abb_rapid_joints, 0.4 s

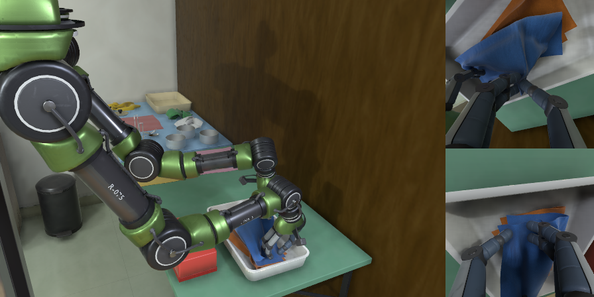R joints -9 22 76 4 -68 -168, 620 -103 828, -21 17 -96, -98 -1 21, 22, tips 0 -20 146, 12 19 147, -12 19 146. L joints -25 32 70 -31 -90 -104, 645 4 889, 0 -15 -99, 60 79 -12, 0, tips 0 9 146, 12 -7 148, -12 -6 148. Torso joints 643. Base. Camera 125 -785 1523, 38 83 -40, 91 -40 3
T_ROB_R: MoveAbsJ [-8.7,22.0,75.6,4.0,-68.3,-167.8], vmax, fine, tool0;
T_ROB_R: g_MoveTo 22.4;
T_ROB_R: Set_thumb [0.0,-20.4,145.5];
T_ROB_R: Set_index [11.5,19.2,146.7];
T_ROB_R: Set_middle [-11.5,19.1,146.1];
T_ROB_L: MoveAbsJ [-24.7,31.8,70.2,-31.3,-89.5,-103.6], vmax, fine, tool0;
T_ROB_L: g_MoveTo 0.0;
T_ROB_L: Set_thumb [0.0,8.5,146.1];
T_ROB_L: Set_index [11.5,-6.6,147.9];
T_ROB_L: Set_middle [-11.5,-6.2,148.0];
Set_torso [643.0];
Set_base [0.0,0.0,0.0];

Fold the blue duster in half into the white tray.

T_ROB_R: MoveAbsJ [-8.7,22.1,75.3,4.1,-68.2,-167.8], vmax, fine, tool0;
T_ROB_R: g_MoveTo 24.3;
T_ROB_R: Set_thumb [0.0,-21.7,145.6];
T_ROB_R: Set_index [11.5,19.3,146.6];
T_ROB_R: Set_middle [-11.5,19.2,146.0];
T_ROB_L: MoveAbsJ [-24.4,27.6,75.1,-28.1,-85.4,-108.4], vmax, fine, tool0;
T_ROB_L: Set_thumb [0.0,-11.0,136.3];
T_ROB_L: Set_index [11.5,9.3,140.2];
T_ROB_L: Set_middle [-11.5,9.7,140.1];
